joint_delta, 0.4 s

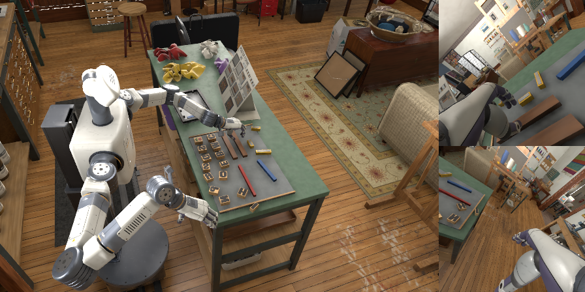R joints 84 95 -54 129 -92 83 -144, 402 -381 269, 0 0 -100, 100 0 0, 96, tips 15 -12 123, 21 106 124, 4 106 125, -13 107 122, -28 104 102. L joints 56 47 -63 109 18 -80 70, 631 244 74, 28 11 -95, -92 -24 -30, 32, tips 15 -23 124, 23 -70 126, 6 -71 125, -10 -40 66, -22 -39 60. Torso joints 661. Base. Camera 403 -1016 1249, 7 71 -70, 100 -7 3

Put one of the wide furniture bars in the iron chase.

R501498502499501503500500 L444515435560241504614501t500500500i500500500m500500500r500500500l500500500 T499
